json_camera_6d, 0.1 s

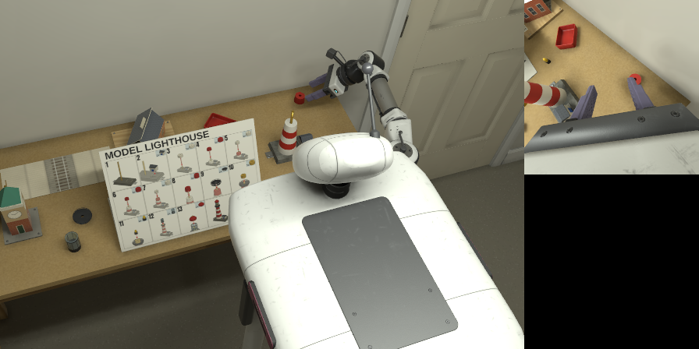R 158 -268 2029, -74 27 61, 23 -76 61, 56. Base. Camera 1548, 7 -60 -79
{"arm": {"position": [0.158, -0.268, 2.029], "rotation": [-0.631, -0.592, -0.501, 0.229, -0.759, 0.609], "gripper": 0.056}, "base": [0.000, 0.000, 0.000]}

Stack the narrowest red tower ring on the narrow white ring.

{"arm": {"position": [0.155, -0.283, 2.080], "rotation": [-0.616, -0.644, -0.453, 0.330, -0.734, 0.594], "gripper": 0.056}, "base": [0.000, 0.000, 0.000]}
